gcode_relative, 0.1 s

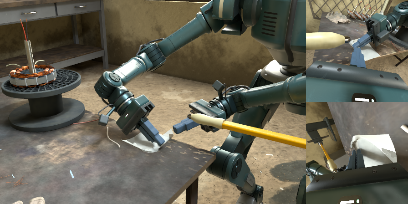R 488 -210 17, -4 78 -62, 3 -62 -78, 2. L 433 -183 41, 88 -44 -20, -45 -89 -1, 0. Camera 1075 221 432, -74 -56 -38, -60 80 -2

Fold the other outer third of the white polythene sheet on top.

T1 G91 G1 X0.0 Y-0.1 Z0.0 A0.0 B0.0 C0.0 S0.0
T2 G91 G1 X0.5 Y-0.2 Z0.3 A0.0 B0.0 C0.0 S0.5
